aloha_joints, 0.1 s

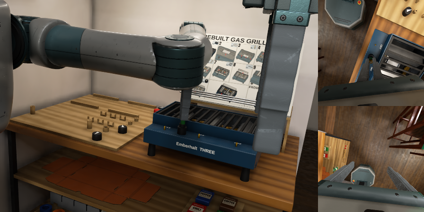R joints 117 19 -98 73 -66 98 -126, 668 -96 361, 0 0 -100, 0 -100 0, 128. L joints 89 -15 82 117 87 97 99, 455 498 162, 0 1 -100, -38 92 1, 13. Torso joints 666. Base. Camera 644 -469 468, -26 92 -27, 95 29 8
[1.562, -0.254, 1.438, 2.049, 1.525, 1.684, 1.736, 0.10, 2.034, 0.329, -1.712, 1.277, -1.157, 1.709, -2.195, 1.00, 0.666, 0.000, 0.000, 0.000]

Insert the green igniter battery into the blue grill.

[1.552, -0.253, 1.448, 2.051, 1.542, 1.679, 1.734, 0.00, 2.034, 0.329, -1.712, 1.276, -1.157, 1.709, -2.196, 1.00, 0.666, 0.000, 0.000, 0.000]
